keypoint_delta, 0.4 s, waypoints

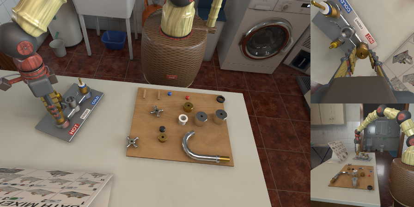R -325 567 384, -3 100 -3, 55 -1 -83, 38. Camera 686, 4 80 60, 100 -5 0

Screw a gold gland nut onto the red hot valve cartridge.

R500500499506499494495500511
